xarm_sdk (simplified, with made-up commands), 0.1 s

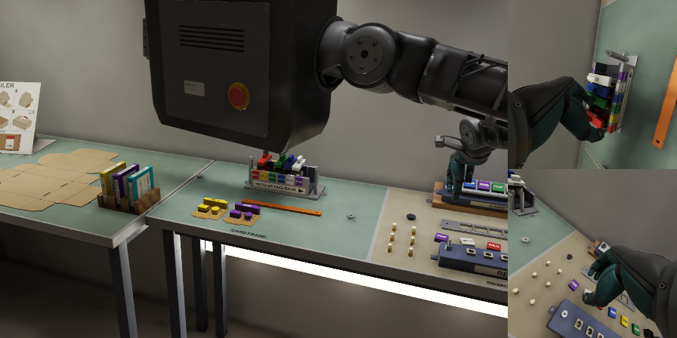R 424 -327 173, 0 0 -100, 94 35 0, 36, tips 15 21 124, 24 72 125, 6 73 125, -10 40 66. L 448 226 150, -14 56 -81, -94 18 29, 35, tips 15 -12 124, 15 -81 125, 6 -43 74, -10 -40 66. Base. Camera -686 -541 650, 74 55 -38, 60 -80 0
right.set_servo_cartesian([424.3, -326.8, 172.8, 179.9, -0.3, 110.4])
right.set_gripper_position(321)
right.move_thumb(14.8, 21.3, 124.4)
right.move_index(23.5, 72.5, 125.1)
right.move_middle(5.9, 72.6, 125.5)
right.move_ring(-9.8, 40.0, 65.5)
left.set_servo_cartesian([448.4, 226.1, 150.2, 160.5, 30.3, -111.2])
left.set_gripper_position(309)
left.move_thumb(14.8, -12.2, 124.2)
left.move_index(14.9, -81.1, 125.1)
left.move_middle(5.9, -43.2, 73.8)
left.move_ring(-10.2, -39.9, 65.7)
base.move(0.0, 0.0, 0.0)

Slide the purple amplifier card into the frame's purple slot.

right.set_servo_cartesian([424.1, -326.9, 172.8, 179.9, -0.2, 110.3])
right.move_thumb(14.7, 21.4, 124.4)
right.move_index(23.5, 73.0, 125.1)
right.move_middle(5.8, 72.9, 125.0)
right.move_ring(-9.8, 40.4, 65.5)
left.set_servo_cartesian([423.0, 223.5, 138.0, 159.3, 18.6, -119.7])
left.set_gripper_position(308)
left.move_thumb(14.8, -12.5, 124.1)
left.move_index(14.9, -80.9, 125.1)
left.move_middle(5.9, -43.2, 73.9)
left.move_ring(-10.2, -40.7, 65.0)
